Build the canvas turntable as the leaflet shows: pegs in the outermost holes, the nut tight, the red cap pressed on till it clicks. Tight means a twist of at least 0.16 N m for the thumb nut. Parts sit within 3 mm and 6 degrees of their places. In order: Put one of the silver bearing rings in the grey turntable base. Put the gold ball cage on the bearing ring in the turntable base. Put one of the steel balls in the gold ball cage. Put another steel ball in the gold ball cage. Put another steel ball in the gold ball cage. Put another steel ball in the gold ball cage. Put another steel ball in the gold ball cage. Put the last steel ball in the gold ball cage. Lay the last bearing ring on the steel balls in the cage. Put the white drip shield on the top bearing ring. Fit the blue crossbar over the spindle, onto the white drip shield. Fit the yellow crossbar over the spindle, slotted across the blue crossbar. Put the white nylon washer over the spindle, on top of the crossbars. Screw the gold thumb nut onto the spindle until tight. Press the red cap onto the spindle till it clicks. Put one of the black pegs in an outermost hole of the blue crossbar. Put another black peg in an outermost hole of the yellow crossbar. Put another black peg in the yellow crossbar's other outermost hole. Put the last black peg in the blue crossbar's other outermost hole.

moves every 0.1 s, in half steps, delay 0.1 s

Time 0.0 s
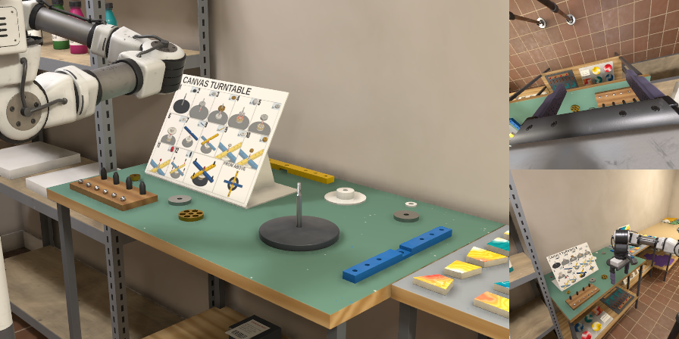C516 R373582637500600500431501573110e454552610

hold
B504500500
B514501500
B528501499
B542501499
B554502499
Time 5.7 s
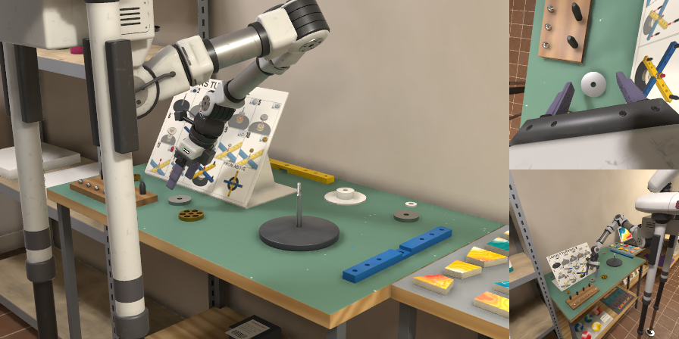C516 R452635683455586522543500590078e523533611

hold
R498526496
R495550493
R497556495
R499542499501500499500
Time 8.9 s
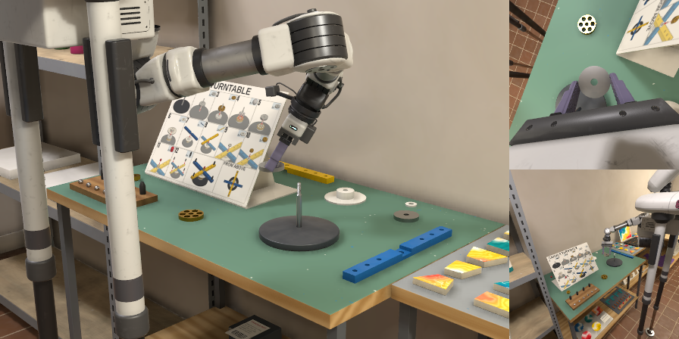C516 R514612640451586510518499598055e526534550

R603476421499492499500e485498463
R597478425500492500500e487498470
R580490438500492500500
R561504453499494499500
R537518474
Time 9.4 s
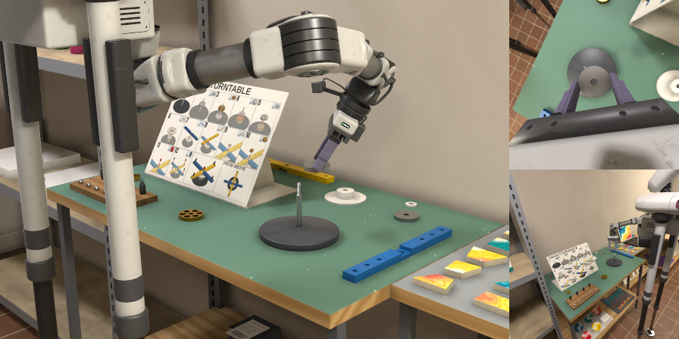C516 R535608623450586506511499599055e523535543

R516524488
R504518498
hold
hold
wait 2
R479500500499500501500
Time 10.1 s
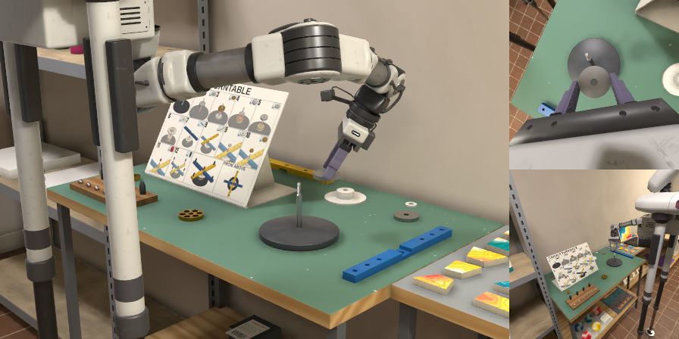C516 R537612622451587506511500599055e524537543

R456500501
R441500500e489486485
R438500500e488484484
R449500500e491488489
R467500500
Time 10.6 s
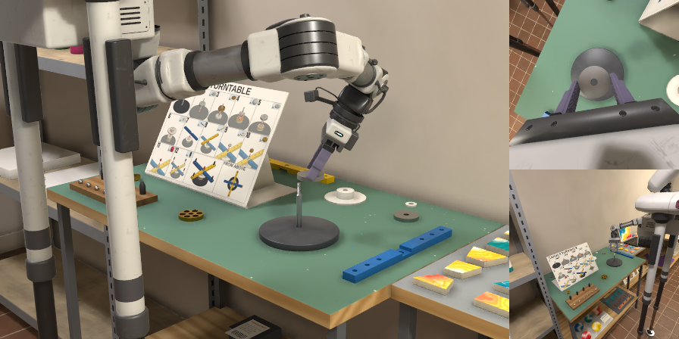C516 R526612622450587505511500599055e521534539

R486512501
R494526500
R500534500
R501534501
R500534500
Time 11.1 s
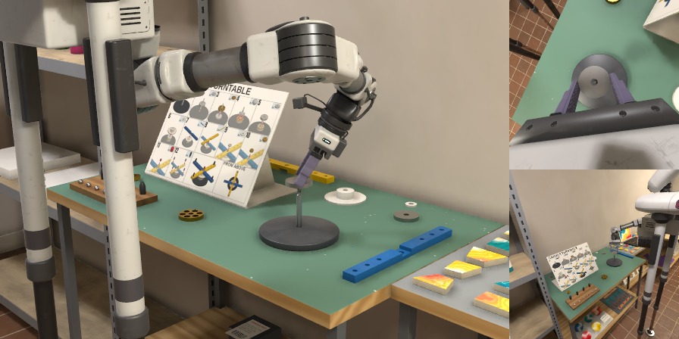C516 R523617622450587505511500599055e522537539

R499538499e507520507
R501550499e509526508
R501564499e510536509
R501572499e510542509
R500570500500500500500e511540512
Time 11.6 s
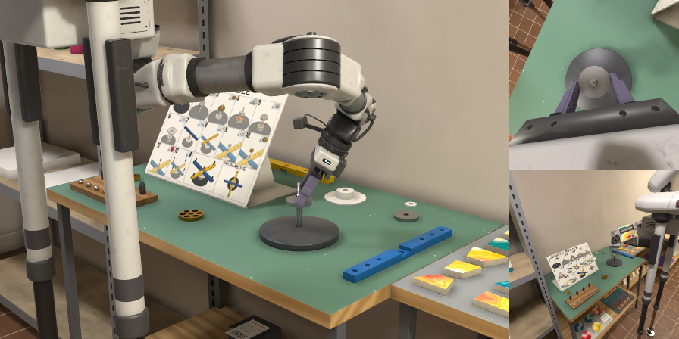C516 R523630622450586505511500599055e524545541

R500554500e508530510
R500536500500500500519e505518507
R500516500
R500504500
hold
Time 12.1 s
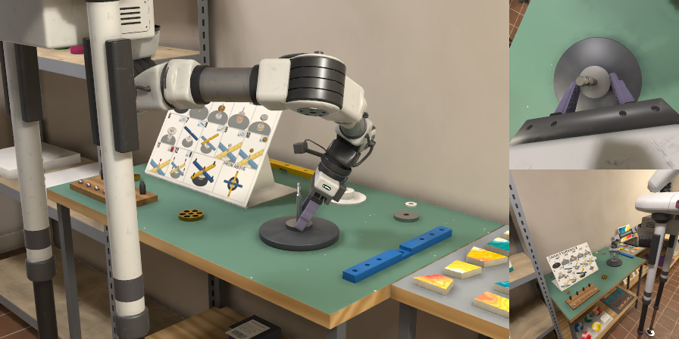C516 R523640622450586505511500599055e525550543

hold
hold
hold
hold
hold
hold
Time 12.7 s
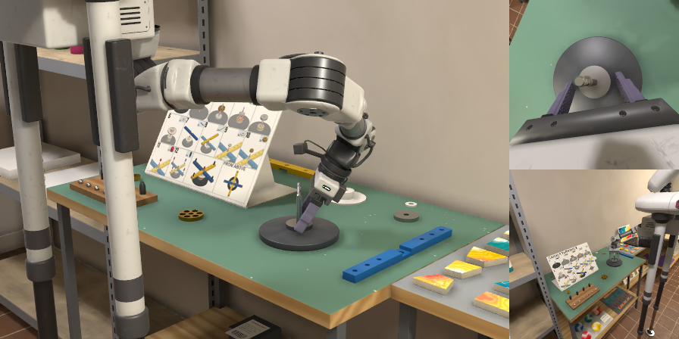C516 R523640622450586505511500599074e525550543

R497474500
R493444502500498500500
R478416510500496500500e491448495
R457408521500492500500e493444505
R427428536500484500500e501454520
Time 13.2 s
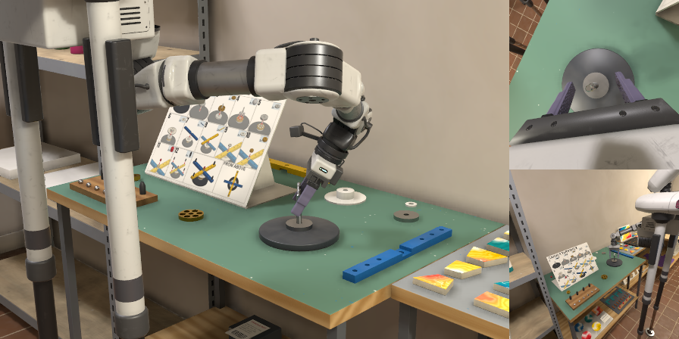C516 R518626624450587504508500600074e524541542

R402462546501478501505e512476538
R385500553500474503500e524500560
R384520554499472501500e530512578
R384532557500464500500e534524600
R386534558501456501500e531526622
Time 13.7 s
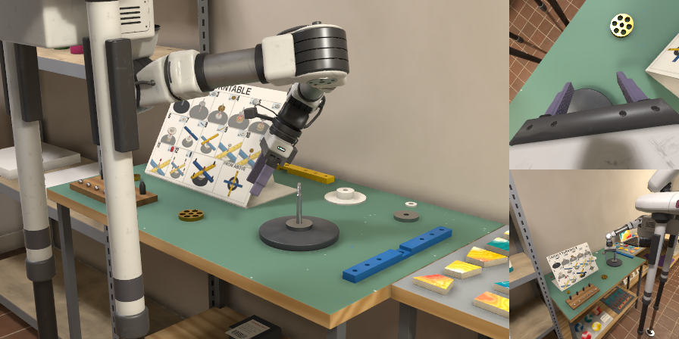C516 R492625636451586491484501599079e529540558

R386536561501446501500
R389538561501440501500
R401534556500440500500
R416528548500446500500e486530644
R441520536501460499500
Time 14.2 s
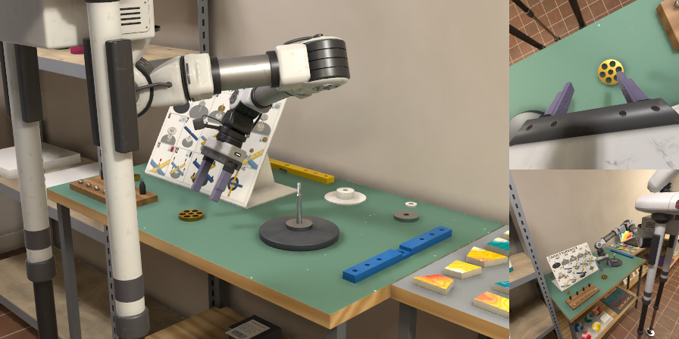C516 R466633650460586469440501580079e531549595

R463512523503474500500
R485506511501488501500
hold
R500500500500500500500
hold
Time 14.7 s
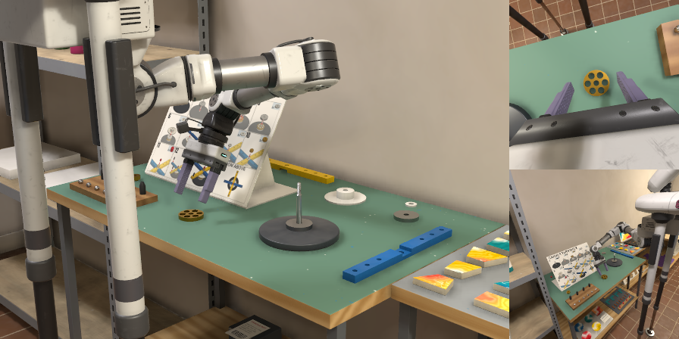C516 R461635653463586465431500572079e529551604

hold
R499528499
R497554497501500499500
R496558496
R497540497e496518510
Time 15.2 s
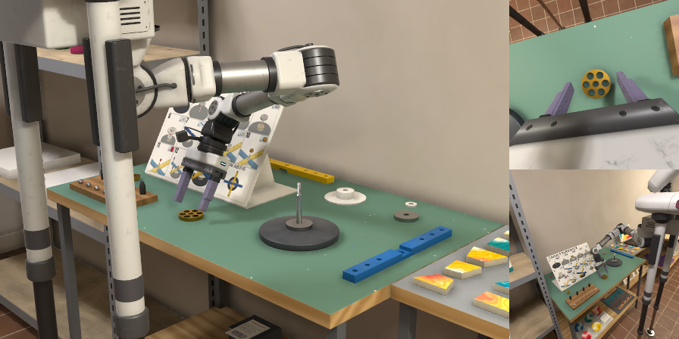C516 R461643653464587465430500572079e529556605

R499522499
hold
R500502500500500500500
R500500500500500500467
hold
hold
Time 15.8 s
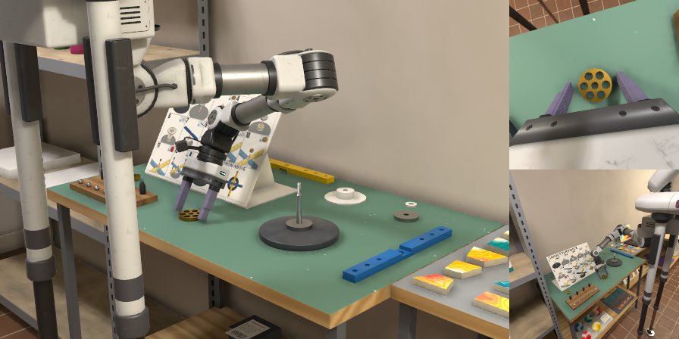C516 R460646652464587465430500572079e529557606

hold
hold
hold
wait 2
R504472498
R513446498
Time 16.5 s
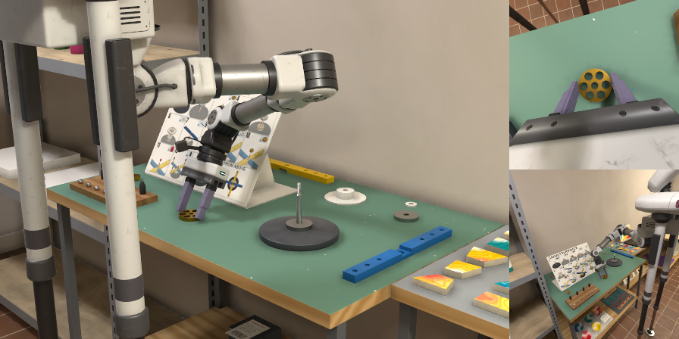C516 R460646652464587465430500572058e529556605

R545432489500498500500
R577434480500496500500e512450438
R603436472500494500500e512450424
R616436467499494499500e506448425
R621440464497494500500e503456425
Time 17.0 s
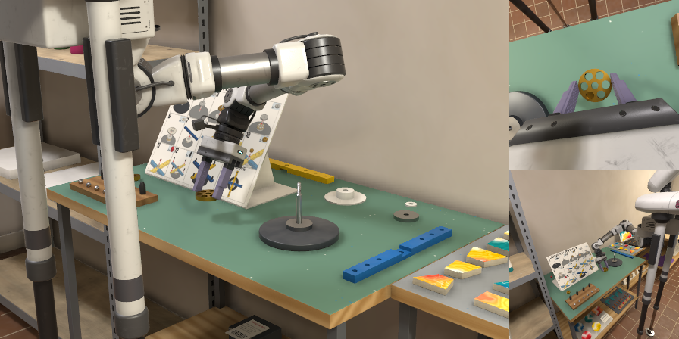C516 R477629648465587465428499570058e532544590

R623442462497494500500e499460429
R625448459500494500500e496466432
R626452455500494500500e494470438
R625458451499494499500e493476442
R619462451499494499500e492480455
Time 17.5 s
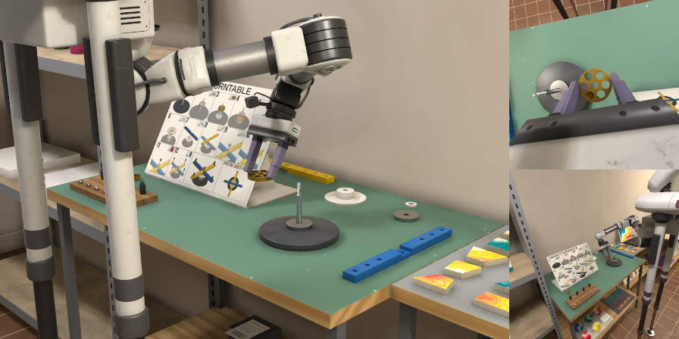C516 R508616638466587463425499567058e531536573

R604468456499494499500e493484466
R585476466e494490476
R554496479e499502489
R529512489499498499500e501506496
hold
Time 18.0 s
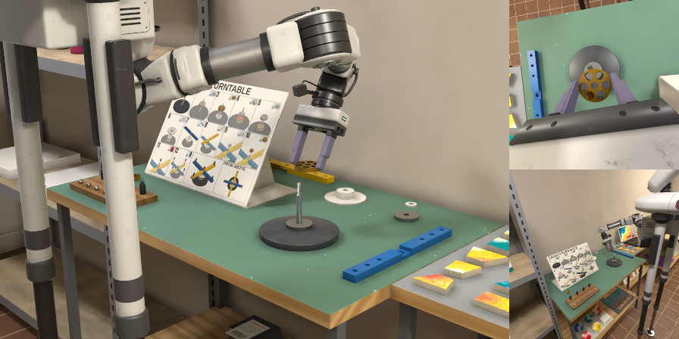C516 R529611630468586462423500564058e530535568

hold
hold
R500500500
hold
hold
R482500478501500501500
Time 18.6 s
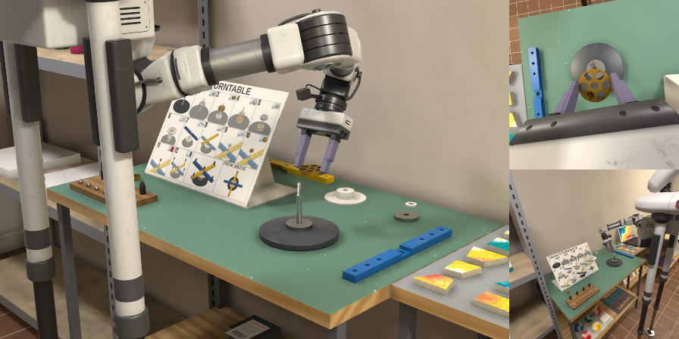C516 R529612629468586461423500564058e530535568

R462500458
R459498453
R470498465e490486467
R483510482
R493524493
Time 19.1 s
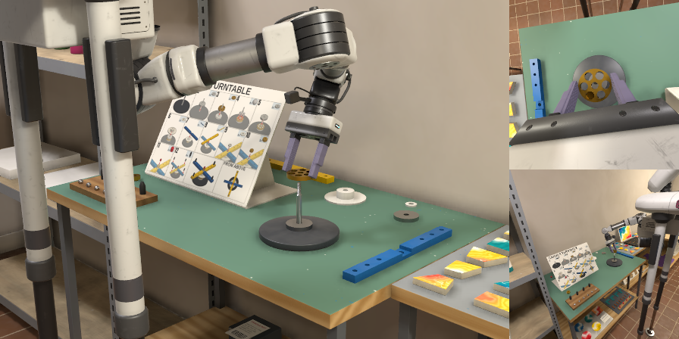C516 R522613621468587462423500564058e528533559

R499532499
R500534500
R500534500
R500536500
R500546500e506522508
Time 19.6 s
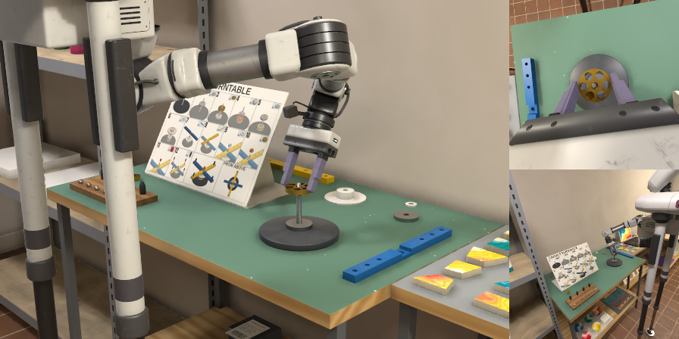C516 R522621621468586462423500564058e529539560

R500558500e508530512
R501566501e508534512
R500564500
R500548500
R500532500501500499518
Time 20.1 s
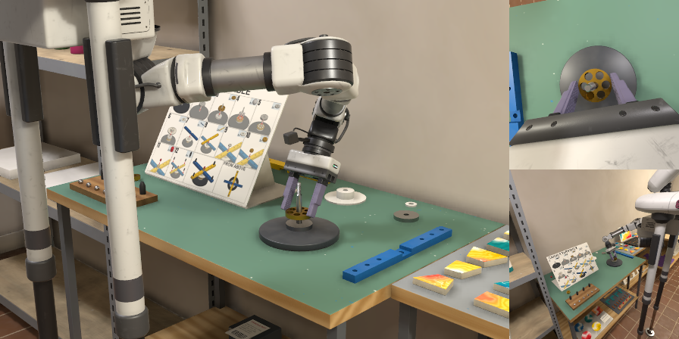C516 R522636621468586461423500564058e531547562

R500516500
R500506500
hold
hold
hold
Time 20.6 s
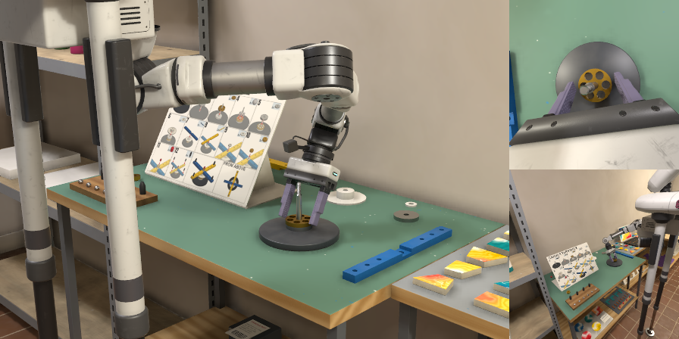C516 R522638621468587462423500564076e531548562

hold
hold
R511484521
R518468543500498500500
R503458565501492499500e506480554
R471462571503484497460e504478558
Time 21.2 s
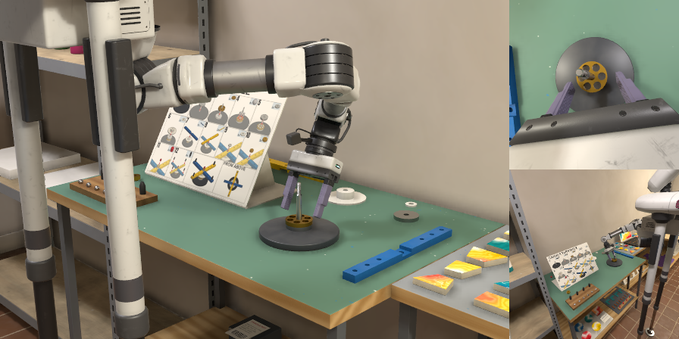C516 R524633628469587462422500562076e532546568

R429474568507476495460e503484556
R394490558510472495460e502490555
R375500552511468494500
R369502549511468494500
R369502549511468497466
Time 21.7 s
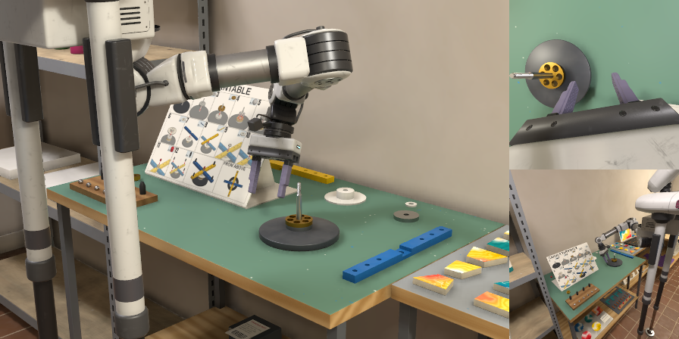C516 R499630642483591462409500541048e532544584

R369500549511466497500e489506595
R371502548513462498500e484504601
R371502551515458498500e473504613
R371502551517456499500e466512615
R372502552518452500500e457510617
